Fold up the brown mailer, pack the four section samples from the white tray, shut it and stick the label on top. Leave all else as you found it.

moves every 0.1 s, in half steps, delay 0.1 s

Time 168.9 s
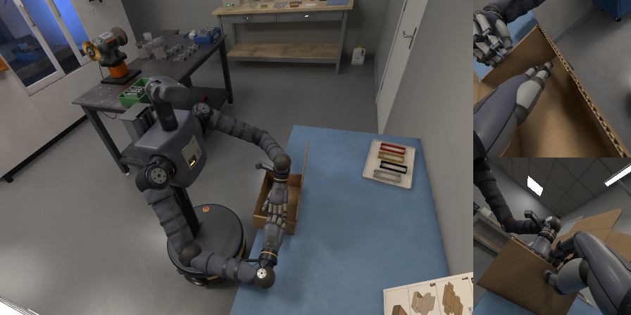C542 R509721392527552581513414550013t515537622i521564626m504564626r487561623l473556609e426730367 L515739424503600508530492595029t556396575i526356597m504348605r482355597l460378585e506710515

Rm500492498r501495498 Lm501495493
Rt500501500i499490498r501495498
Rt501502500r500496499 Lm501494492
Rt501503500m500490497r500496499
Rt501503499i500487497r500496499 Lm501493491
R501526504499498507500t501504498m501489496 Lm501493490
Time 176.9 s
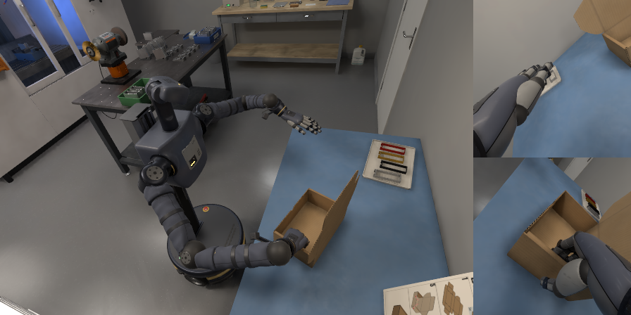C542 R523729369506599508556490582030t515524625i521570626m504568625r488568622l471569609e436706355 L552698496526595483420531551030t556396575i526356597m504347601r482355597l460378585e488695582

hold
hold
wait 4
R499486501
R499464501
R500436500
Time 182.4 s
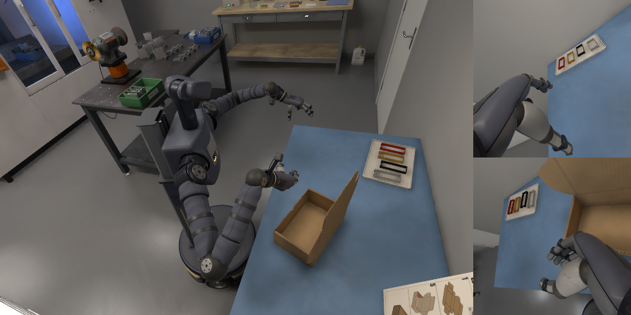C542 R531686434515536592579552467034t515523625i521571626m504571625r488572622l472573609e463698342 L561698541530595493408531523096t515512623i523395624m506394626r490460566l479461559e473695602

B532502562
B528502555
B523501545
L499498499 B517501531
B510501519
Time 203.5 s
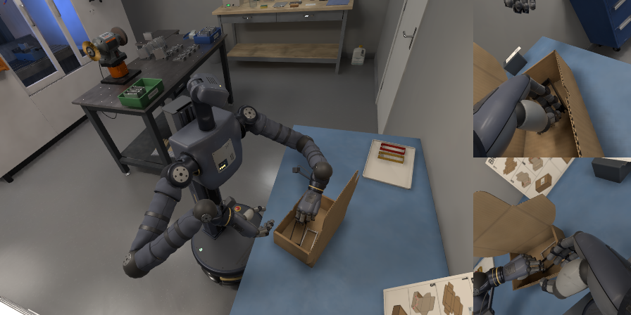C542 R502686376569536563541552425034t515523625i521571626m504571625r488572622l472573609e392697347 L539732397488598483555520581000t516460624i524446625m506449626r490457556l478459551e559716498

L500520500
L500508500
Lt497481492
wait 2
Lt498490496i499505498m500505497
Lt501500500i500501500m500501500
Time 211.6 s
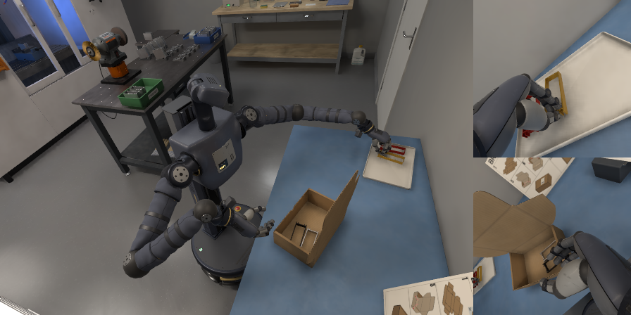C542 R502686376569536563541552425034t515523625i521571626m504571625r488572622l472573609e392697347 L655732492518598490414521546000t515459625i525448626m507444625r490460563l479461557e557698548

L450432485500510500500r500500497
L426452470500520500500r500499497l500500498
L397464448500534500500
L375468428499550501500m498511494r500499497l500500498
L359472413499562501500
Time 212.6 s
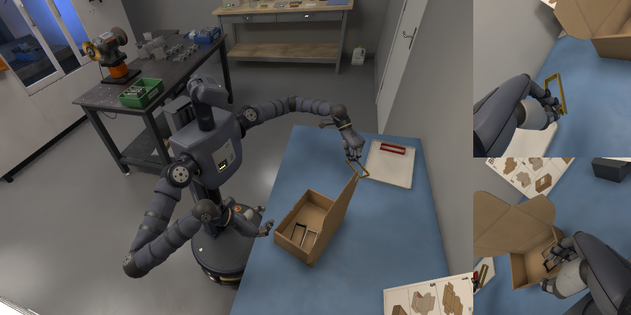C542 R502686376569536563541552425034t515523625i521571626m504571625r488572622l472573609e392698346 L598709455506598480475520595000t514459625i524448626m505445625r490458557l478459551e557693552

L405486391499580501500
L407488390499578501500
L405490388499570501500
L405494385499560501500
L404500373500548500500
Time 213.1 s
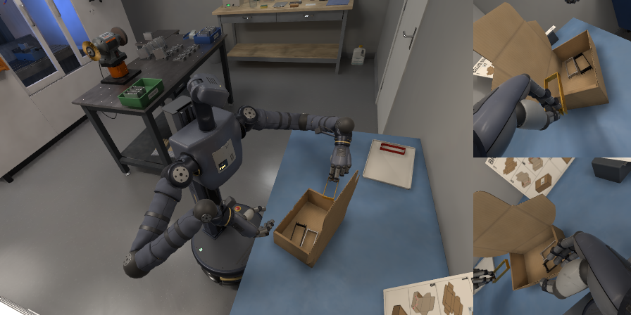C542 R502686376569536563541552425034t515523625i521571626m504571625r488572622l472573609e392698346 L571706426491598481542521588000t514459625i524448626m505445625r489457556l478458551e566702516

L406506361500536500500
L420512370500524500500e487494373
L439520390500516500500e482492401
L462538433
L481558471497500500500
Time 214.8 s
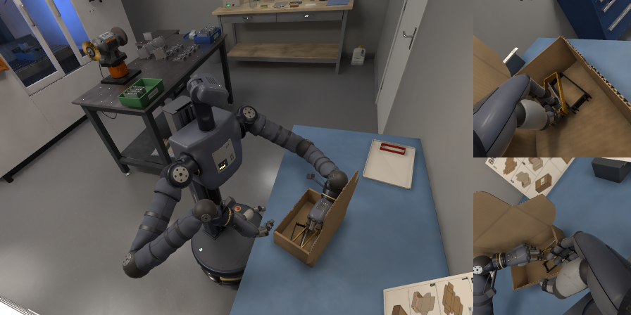C542 R502686376569536563541552425034t515523625i521571626m504571625r488572622l472573609e392697347 L548732390486598484564521574000t515459624i524448626m505445625r489457556l478458551e558712487

Lt500502500i500499500m500498500
Lt500502500i500496500m500497500
Lt500503500i500495500m500496500
Lt501507500i501488500m500492500r500501502l500501501
Lt501517499i501480499m500485500r501503503l501502505
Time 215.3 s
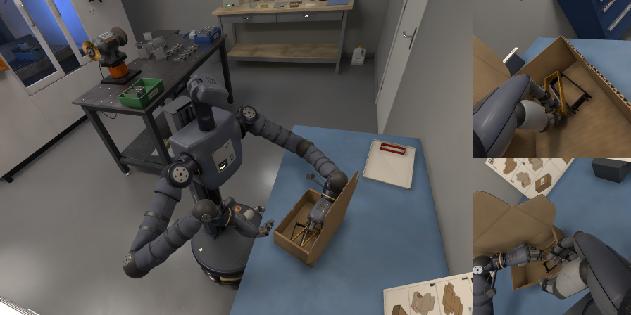C542 R502686376569536563541552425034t515523625i521571626m504571625r488572622l472573609e392697347 L548733390487598484564521574005t514463625i524446627m506441625r489457556l478458551e558712488

Li499482498r500502506l500501504
Lt500510500i499489499m501493500r500501504l501502504
Li499497500l501501504
Lr500500502l501501504
Lr500500502l500499503
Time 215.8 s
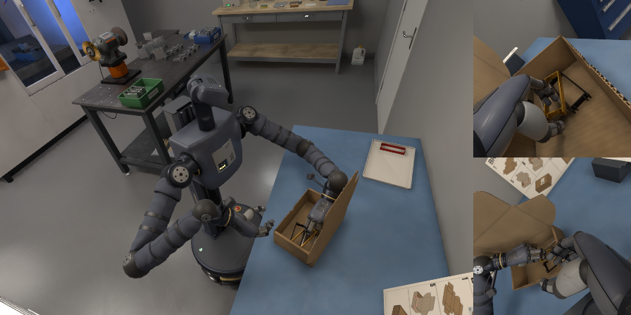C542 R502686376569536563541552425034t515523625i521571626m504571625r488572622l472573609e392697347 L548733390487598484564521574036t515479625i524427626m506428625r490460562l479461557e558712488

Lr500500502l500500502
Lr500500502
L500474500r500500502
L500428500r500500502
L506402508
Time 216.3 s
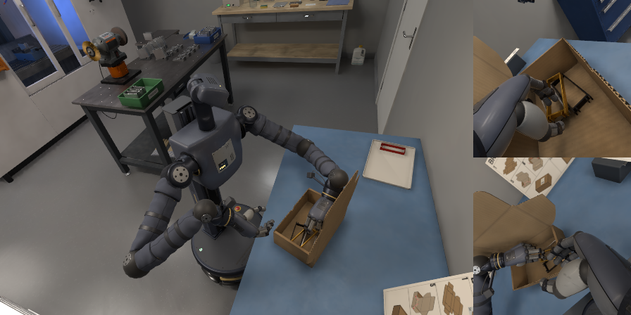C542 R502686376569536563541552425034t515523625i521571626m504571625r488572622l472573609e392697347 L548726390487598484564521574036t515479625i524428626m507428625r490460565l478461560e560709486

L514406525
L532428553499496501500
L553452588497486503500e524486585
L574470616496474504500e520496623
L588480633494464506500e508502647
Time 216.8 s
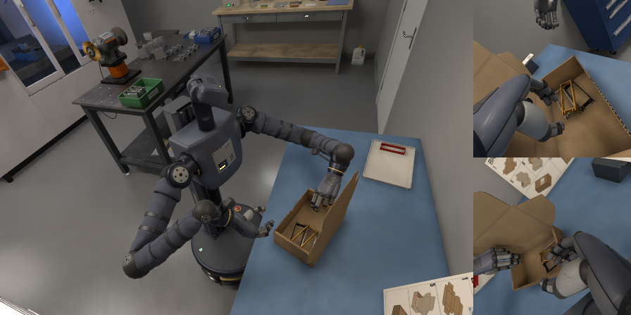C542 R502686376569536563541552425034t515523625i521571626m504571625r488572622l472573609e392697347 L559708408487597481556523580036t515479625i524428626m507428625r490460566l478461560e566703503

L594490633496454504500
L595500620499446501500
L595508606500438500500
L598512601501430501500
L599514599501428501500
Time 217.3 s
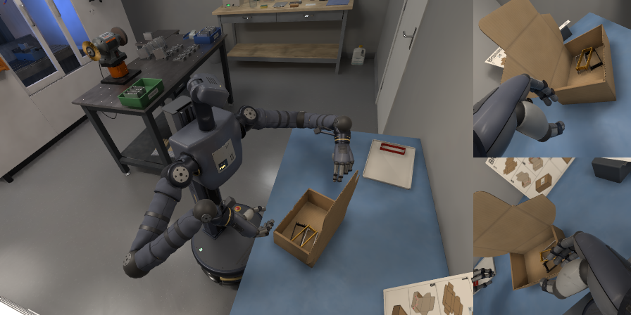C542 R502686376569536563541552425034t515523625i521571626m504571625r488572622l472573609e392697347 L586708440498597474505526596036t515479625i524428626m507428625r490460566l478461560e560700541

L599514602501432499500
L602514602501438499500e464452580
L609514603500446500500e468450564
L617514609500450500500e475458546
L626514614501452499500e485478524
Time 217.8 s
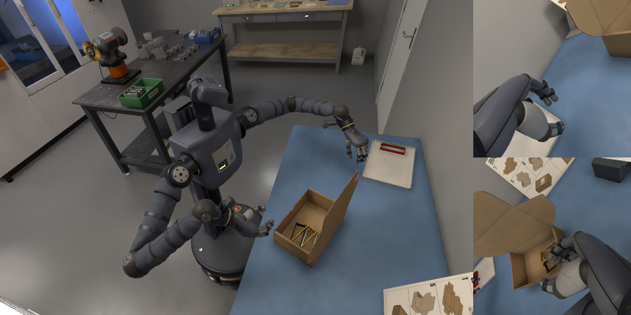C542 R502686376569536563541552425034t515523625i521571626m504571625r488572622l472573609e392697347 L616712469512597477452526584036t515479625i524428626m507428625r490460566l478461560e551688561

L629516614501454499500e497492506
L626518611501456499500e506508491
L620518603501460499500e515520476
L610520590501466499500
L594522575501474499500
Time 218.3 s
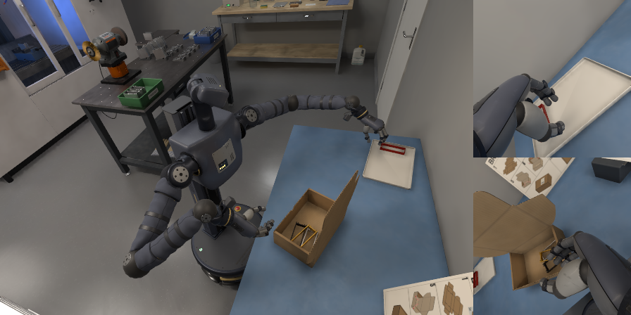C542 R502686376569536563541552425034t515523625i521571626m504571625r488572622l472573609e392697346 L650716499520597483424526559036t515479625i524428626m507428625r490460566l478461560e554691557

L574524556501482499500
L551536533501490499500
L533556515
L517554503
L506528497
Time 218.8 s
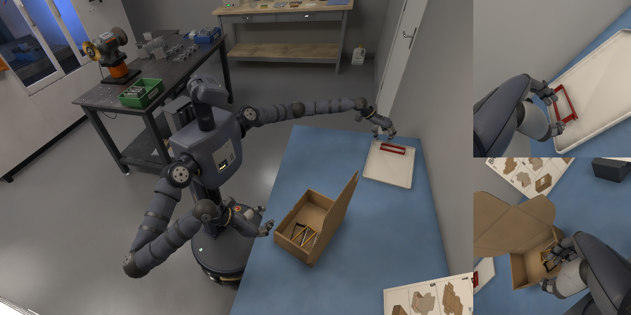C542 R502686376569536563541552425034t515523625i521571626m504571625r488572622l472573609e392697346 L663727508522597486419526553036t515479625i524428626m507428625r490460566l478461560e558696548

hold
L499498499
hold
L501506499500496500500t500494500i500506500m500505500
L504518496500492500500
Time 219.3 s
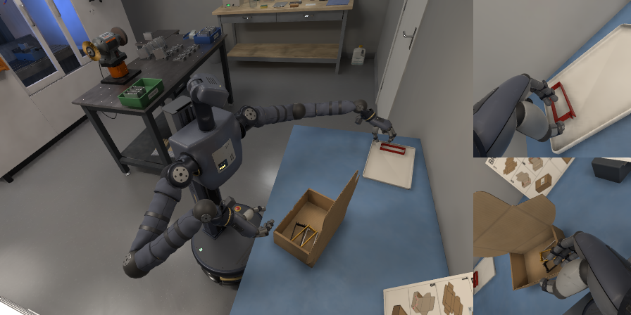C542 R502686376569536563541552425034t515523625i521571626m504571625r488572622l472573609e392697346 L664728508522597486419526552034t515478625i524429626m507429625r490460566l478461560e558696547

L503526494500494500500t500494500i500506500m500505500
L500532497t500494500i500506500m500505500
L500526500t500495500i500506500m500505500
L500514500t500495500i500507500m500505500
Lt500495500i500507500m500505500
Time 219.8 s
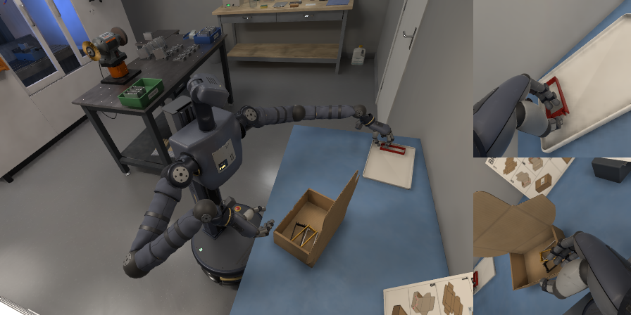C542 R502686376569536563541552425034t515523625i521571626m504571625r488572622l472573609e392697346 L664735507522597487417526550016t515468625i524439626m507437625r490460566l478461560e558699547

L499502499t500495500i500507500m500505500
L500504500t500494500i500507500m500505500
L500506500t500494500i500506500m500505500
L500506500t500495500i500505499m500505500
Lt500500499i500503499m500506500
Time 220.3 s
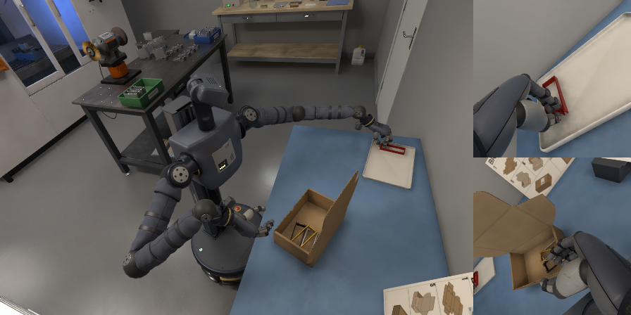C542 R502686376569536563541552425034t515523625i521571626m504571625r488572622l472573609e392697346 L664735507523596487417526550001t515461625i524447627m507445626r490460566l478461560e558699547

Lt500494498i499506498m500502499
Lt501486495i498509497m499505497r500500498l501499498
Lt502478492i496512496m499507495r500500497
Lt503476491i496513495m499509495l501500497
L500504500t503478491r500500497l501500497
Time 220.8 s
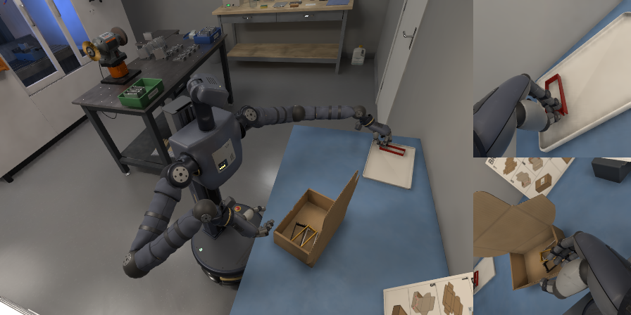C542 R502686376569536563541552425034t515523625i521571626m504571625r488572622l472573609e392697346 L664736507523597487417526550000t515459624i524448626m507445625r490460563l479460557e558699546

L500492500m499510495r500500497
L500472500m499510494l500500498
L494446500r500500497l500500498
L483424500
L467424491500502500500r500499497l500499498
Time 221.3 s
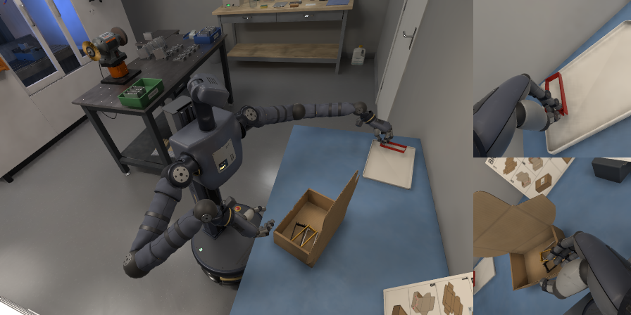C542 R502686376569536563541552425034t515523625i521571626m504571625r488572622l472573609e392697346 L662725507522597487417526550000t515459624i525449626m507445625r490460559l479460554e557696549

L449446475500506500500e479466547
L426466456500516500500e470470554
L403472436499524501500t504478491r500499498l500499498e467466554
L384474415499532501500
L371478400499540501500
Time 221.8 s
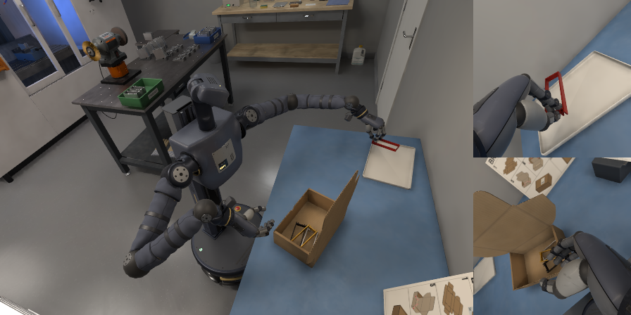C542 R502686376569536563541552425034t515523625i521571626m504571625r488572622l472573609e392697346 L640714493520596483427526563000t515459624i525449626m507445625r490459556l478459551e550686563

L366480389499546501500r500498499l500499500
L364482382499550501500
L368484380500552503500
L377484383499552501500
L388484386499554501500
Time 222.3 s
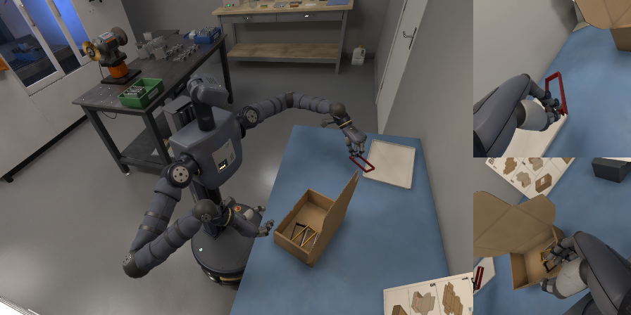C542 R502686376569536563541552425034t515523625i521571626m504571625r488572622l472573609e392697347 L604710462511597477462526589000t515459624i525449626m507445625r490457556l478458551e551689561

L398486390499558501500e543554419
L404486390499564501500
L407488392499570501500
L408488391499568501500
L407490390500560500500
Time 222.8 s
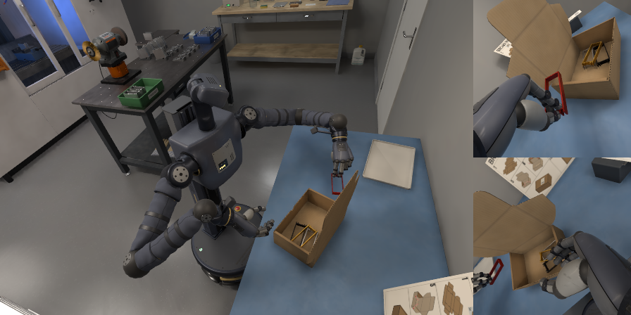C542 R502686376569536563541552425034t515523625i521571626m504571625r488572622l472573609e392697346 L577707432495597475519526595000t515459624i525449626m507445625r490457556l478458551e563702532

L401492381500548500500
L396494368499536501500t505478491i495513495
L401496370499526501500
L415498387499518499500e493494387
L440512419499510499500e491498427
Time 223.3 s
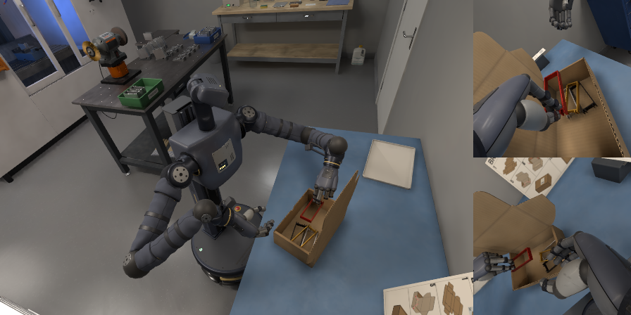C542 R502686376569536563541552425034t515523625i521571626m504571625r488572622l472573609e392697346 L550706399487597479549525584000t515460625i524449626m507446625r490457556l478458551e565704496

L468536458
L488560483
L496578493
L499580496
L499568499
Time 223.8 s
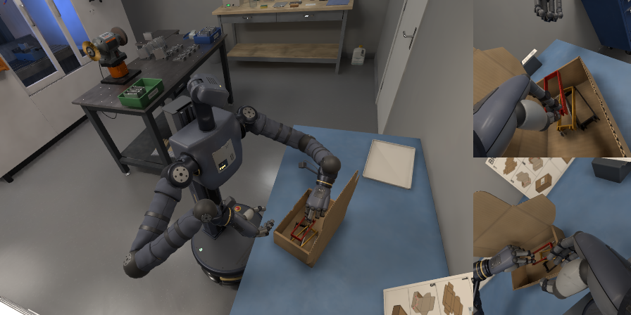C542 R502686376569536563541552425034t515523625i521571626m504571625r488572622l472573609e392698346 L545722392487597479550525583000t515460625i524449626m507446625r490457556l478458551e561711493

L500548500
L501528501
L501512501
Lt506477490
hold
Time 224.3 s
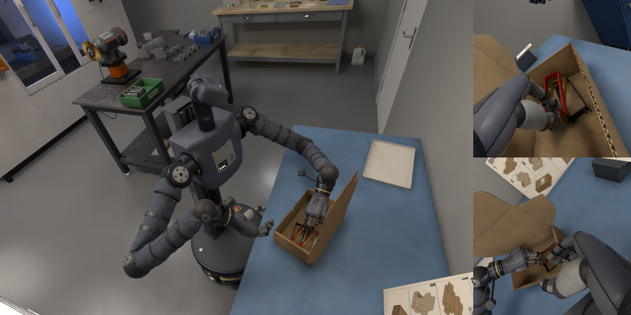C542 R502686376569536563541552425034t515523625i521571626m504571625r488572622l472573609e392698346 L545729392487597478550526583000t515460624i524449626m507445625r490457556l478458551e559715495

hold
Lt503488496i498506498m499505498
Lt499500500i500499500m500501500
Lt500502500m500499500
Lt500503500i500497501m500497500
L500504500t501503499i500496500m500496499
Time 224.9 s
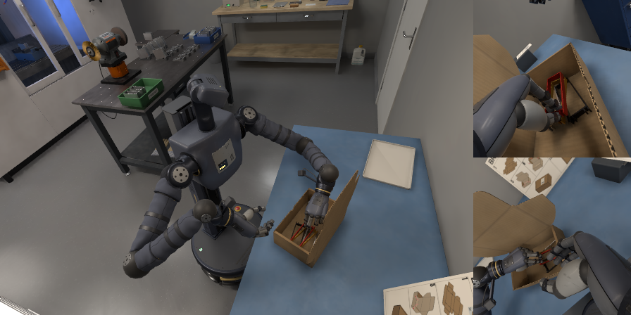C542 R502686376569536563541552425034t515523625i521571626m504571625r488572622l472573609e392698346 L545729392487597478550525583001t514462625i524449626m507443626r490457556l478458551e559715495

Lt501508500i501488500m500492500r500501502l500501501
Lt501518500i500481499m500485500r500504503l501502505
Lt501523500i499480498r500501505l500501503
Lt501523500i499488499r500501503l501502505
Lt500512500i500496500r499499505l501501504
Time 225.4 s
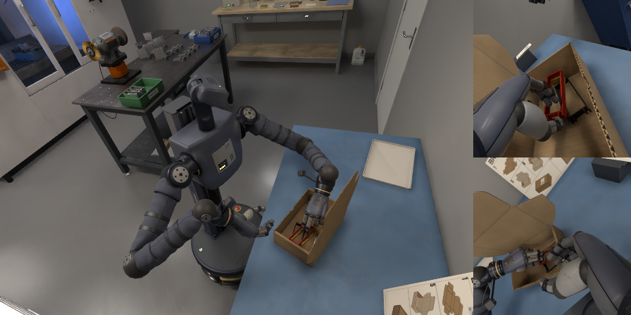C542 R502686376569536563541552425034t515523625i521571626m504571625r488572622l472573609e392698346 L545729392487597478550525583040t515482624i523427625m507428625r490459560l478460555e559715495

Lt500498500m499500500
Lt500493501r500499503l500500502
Li500501500r500500502l500500501
Ll500500501
L500472500
